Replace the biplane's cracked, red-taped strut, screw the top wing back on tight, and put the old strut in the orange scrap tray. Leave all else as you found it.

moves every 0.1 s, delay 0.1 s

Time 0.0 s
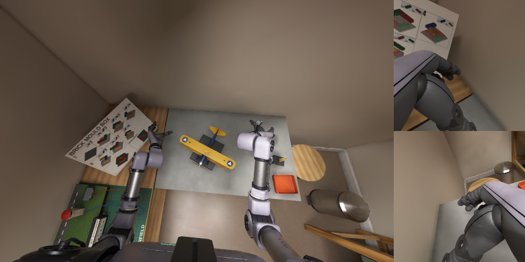C569 R586663321517558580592519466096t515488623i526605624m505606625r484606622l460602603e560652211 L448681323543551575588495453096t515512623i526395624m505394625r484394622l460398603e427651197

hold
R500497500 L500497500
R500491500e500491500 L500491500e500491500
R500482500e500482500 L500483500e500482500
R500476500e500478500 L500476500e500478500
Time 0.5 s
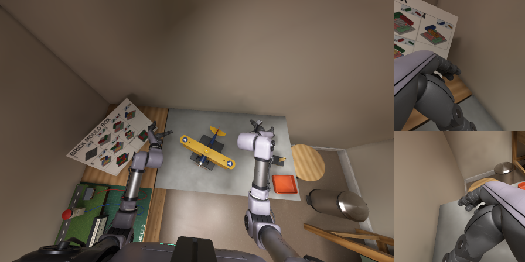C569 R586660321517558580592519467096t515488623i526605624m505606625r484606622l460602603e560650211 L448678323543551575588495453096t515512623i526395624m505394625r484394622l460398603e427648197

R500475500e501479501 L500474500e499479500
R500477500e501479501 L500476500e499479500
R500480500e500480500 L500481500e500480500
R500483500e500480499 L500483500e501480500
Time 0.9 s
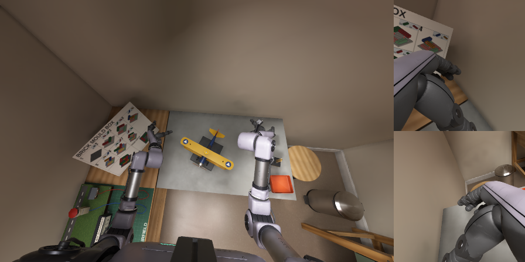C569 R586657323517558580592519467096t515488623i526605624m505606625r484606622l460602603e561648214 L448675325542551575588495453096t515512623i526395624m505394625r484394622l460398603e427646199

R500489500e499482498 L500489500e502482500
hold
hold
hold
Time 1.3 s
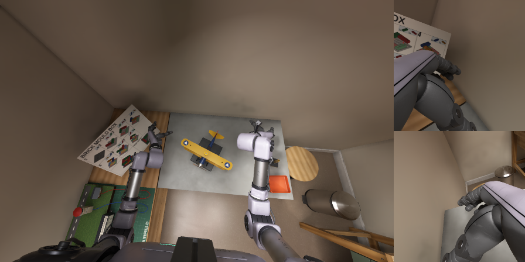C569 R588664319518558579592519465096t515488623i526605624m505606625r484606622l460602603e560652210 L450681323544551574588495452096t515512623i526395624m505394625r484394622l460398603e427651197

hold
L500500500
hold
Lr501508501l500501501
Lr503538496l504520506
Lr505562470l511551497
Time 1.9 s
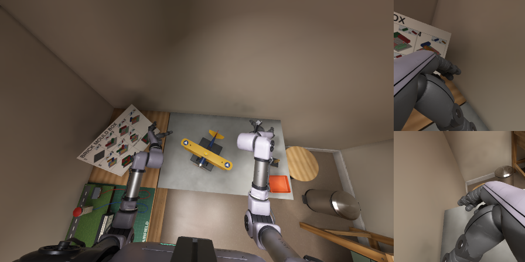C569 R588664322518558579592519465096t515488623i526605624m505606625r484606622l460602603e561653213 L450682327544551574588495452096t515512623i526395624m505394625r485409623l462404606e428652200

Lr504552450l512560470
Lr501525455l507538452
Lr500504475l502513464
hold
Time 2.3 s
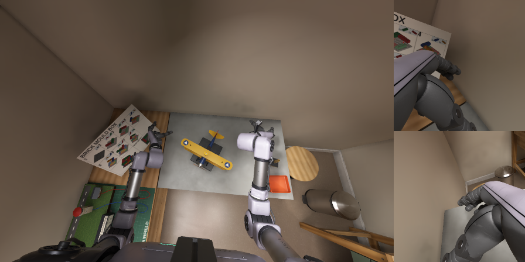C569 R588664322518558579592519465096t515488623i526605624m505606625r484606622l460602603e561653213 L450682327544551574588495452096t515512623i526395624m505394625r489460570l473463565e428652200

Lr500499496l500500495
R497497499500497498500t500503501i500497501m500497500r500497500l501498501 L494498501502500505500t500497501i500503501m500503500r500500498l500499497
R491491497499490495500t500507501i499493501m500493500r501493500l501495503 L484494503507499513500t500493501i499507501m500507500
R485483492499484490500t500510501i499491501m500490500r501491500l502493503 L475488504512500522500t500491501i499509501m500510500
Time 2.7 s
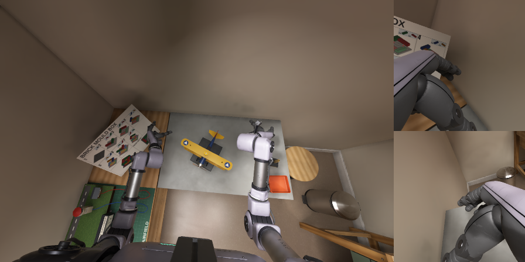C569 R583664317514558580595515472096t515491624i526602626m505603625r484603622l461600604e558655206 L444683321538551577588505453096t515509624i526398626m505397625r489460566l473463560e426653193

R480474488499478485500t500510500i499490500m500489500r501490500l501494503 L469481504516501531500t500490500i499510500m500511500
R476470486500477483500t500510500i499491500m500489500r501490500l501494503 L469475503517504537500t500490500i499509500m500511500
R478469485501479483500t500510500i499490500m500490500r501489500l501494503 L476471501517507540500t500489500i499510500m500510500
R482473487501484485500t500511500i499490500m500490500r501489500l502492502 L491474496514513538500t500489500i499510500m500510500
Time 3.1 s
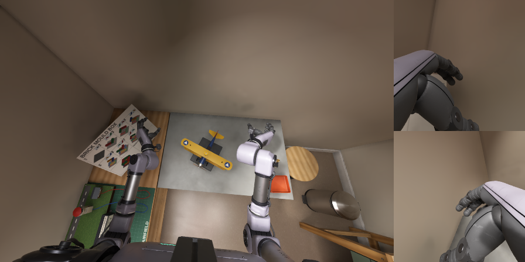C569 R574652311502556583600492503069t515504624i524589626m505589625r485589622l463591608e556655193 L431673323518546587568558455069t515496624i524411626m505411625r489460566l473463560e423652190

R488479489501488488500t500511500i499490500m500490500r501489500l502491501 L511482490509520534500t500489500i499510500m500511500
R492488493501493493500t500505500i500499500m500499500r500495500l501494500 L528495482502526526500t500490500i499510500m500510500
R497495497t501522497i499491499m500494499r500496500l501494499 L543508473496530514500t500488499i500505499m500506499r500500499l500500499e496495481
Rt499500500i500497500m500497500l499503499 L543516468492530511500t500502500i500501500m500501500r500499500l500500499e499495482
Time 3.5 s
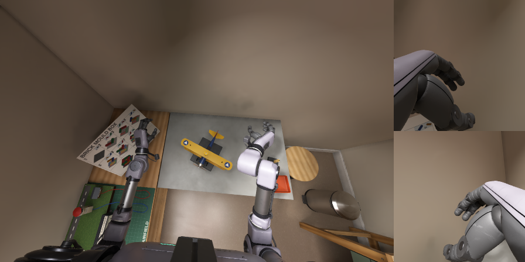C569 R570646308499556583597480515048t515518624i523580626m505582625r486580622l465580610e555655187 L442670315532550580522578442044t515482624i523423626m505423625r489460566l473462559e421650183

Rt500498500i500497500m500496500r500498500l500501500 L534521464489529516500t500502500i500501500m500501500r500499500l500500501
Rl501497500 L512524467489523525500t500497500i500503500m500502500r500500501l500500501
Rt500498500l501495500 L488525476491515533500t501476495i499512498m500511497r500500498l500500498
L470521484493508538500t500499500i500501500m500501500r500501500l500500499
